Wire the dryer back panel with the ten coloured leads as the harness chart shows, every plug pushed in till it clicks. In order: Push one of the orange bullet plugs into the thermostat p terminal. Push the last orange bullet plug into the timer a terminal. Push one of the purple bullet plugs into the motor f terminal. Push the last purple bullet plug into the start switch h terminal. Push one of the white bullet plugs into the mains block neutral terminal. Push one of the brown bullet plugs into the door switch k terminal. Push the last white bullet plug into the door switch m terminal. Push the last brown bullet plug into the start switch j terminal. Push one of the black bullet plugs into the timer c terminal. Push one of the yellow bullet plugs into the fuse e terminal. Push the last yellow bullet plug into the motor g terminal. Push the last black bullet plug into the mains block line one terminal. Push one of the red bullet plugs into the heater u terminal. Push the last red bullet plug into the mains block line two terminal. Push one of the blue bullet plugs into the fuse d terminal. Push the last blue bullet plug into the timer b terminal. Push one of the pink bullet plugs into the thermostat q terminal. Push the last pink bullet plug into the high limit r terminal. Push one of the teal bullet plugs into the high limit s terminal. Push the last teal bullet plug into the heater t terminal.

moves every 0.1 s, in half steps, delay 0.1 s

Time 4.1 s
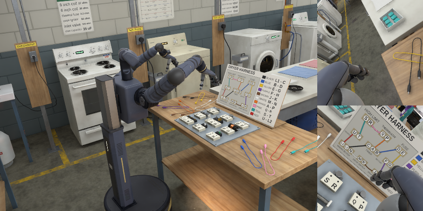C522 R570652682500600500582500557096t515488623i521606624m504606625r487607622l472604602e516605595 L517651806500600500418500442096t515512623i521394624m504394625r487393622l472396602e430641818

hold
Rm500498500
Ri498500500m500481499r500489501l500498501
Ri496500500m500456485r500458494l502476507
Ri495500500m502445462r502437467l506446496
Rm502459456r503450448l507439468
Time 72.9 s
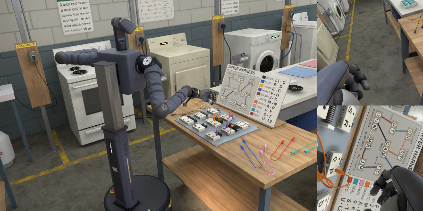C522 R581677670581545464538506592013t517527606i517567608m507544574r490540566l479540559e492653597 L388648811523594475427500431013t517473606i518433608m506456574r490460566l479461560e311597745

R500502497 L503500500
hold
hold
hold
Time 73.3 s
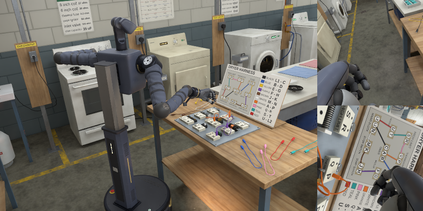C522 R582677670582545464538506592013t517527606i517567608m507544574r490540566l479540559e492653597 L388648811523594475428500431013t517473606i518433608m506456574r490460566l479461560e311597744

L500500500
hold
hold
R502500516503508508500
R503500535508518514500
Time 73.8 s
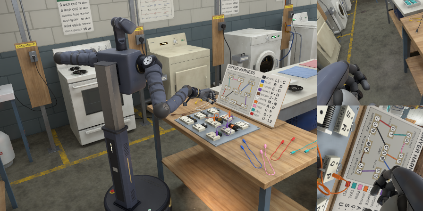C522 R581677671580547462540506592013t517527606i517567608m507544574r490540566l479540559e494655599 L388648811523594475427500431013t517473606i518433608m506456574r490460566l479461560e311597745

R504500554512530521500
R505500568516538526500
R504498574519540526500
R502498575522540526500
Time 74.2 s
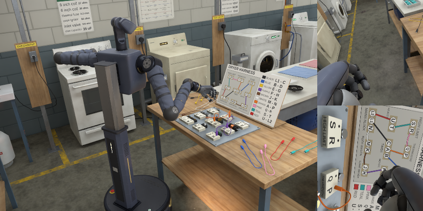C522 R582678684559564451561505579013t517527606i517567608m507544574r490540566l479540559e509669620 L388648811523594475427500431013t517473606i518433608m506456574r490460566l479461560e311597745

R503500572525540524500
R503498572525540521500
R503498572527540520500
R504500571528540519500
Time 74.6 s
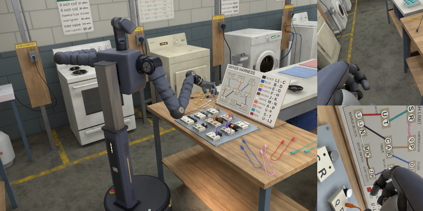C522 R581679700530582451582504557013t517527606i517567608m507544574r490540566l479540559e517678649 L388648811523594475427500431013t517473606i518433608m506456574r490460566l479461560e311597745

R503502569529540516500
R502500568531540512500
R502500568533538511500
R502502568533538508500
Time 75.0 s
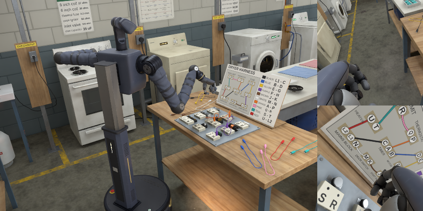C522 R581679716508594466595503531013t517527606i517567608m507544574r490540566l479540559e517679671 L388648811523594475427500431013t517473606i518433608m506456574r490460566l479461560e311597745

R501504566534540505500
R501504566534540503500
R499508567533540501500
R498514566533540498500
